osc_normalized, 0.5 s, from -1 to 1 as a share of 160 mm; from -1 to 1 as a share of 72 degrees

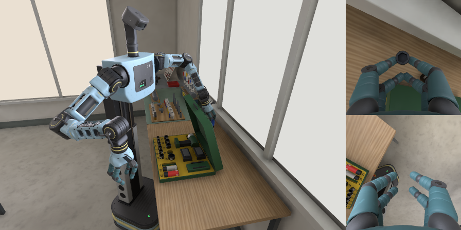R 301 -476 266, 0 0 -100, -34 -94 0, 24, tips 18 -20 131, 19 21 131, -19 20 131, -19 -20 131. L 438 382 129, 34 10 -94, 79 -56 23, 18, tips 19 16 131, 19 -19 131, -19 -4 127, -19 6 127. Base. Camera 708 -894 812, -38 81 -45, 91 42 -1

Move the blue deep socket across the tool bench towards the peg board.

[0.000, 0.000, 0.000, 0.000, 0.000, 0.000, 0.57, 0.000, 0.000, 0.000, 0.000, 0.000, 0.000, 0.000, 0.000, 0.000, 0.000, 0.000, 0.000, -0.454, 0.034, 0.017, -0.194, 0.076, 0.479, 0.94, 0.000, 0.000, 0.000, 0.000, 0.000, 0.000, 0.000, 0.000, 0.000, 0.000, 0.000, 0.000, 0.000, 0.000, 0.000]
